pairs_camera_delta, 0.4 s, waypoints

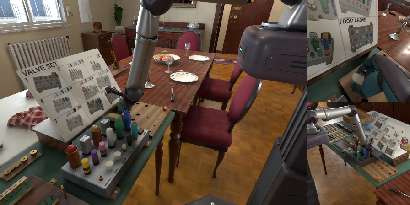R -181 67 899, -36 83 42, -11 -49 86, 11, tips 15 28 124, 16 64 125, 6 43 68, -10 40 60, -21 39 55. Base. Camera 558, 2 -87 -49

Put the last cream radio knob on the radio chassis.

position x=+3 y=-81 z=-67 rotation rx=+0.0 ry=+0.0 rz=-0.1 grip=-11 thumb thumb_x=+1 thumb_y=+7 thumb_z=-2 index index_x=+0 index_y=-7 index_z=-2 middle middle_x=+0 middle_y=+0 middle_z=-4 ring ring_x=+0 ring_y=+1 ring_z=-3 little little_x=+0 little_y=+0 little_z=-2 | base forward=+0 left=+0 turn_left=+0.0
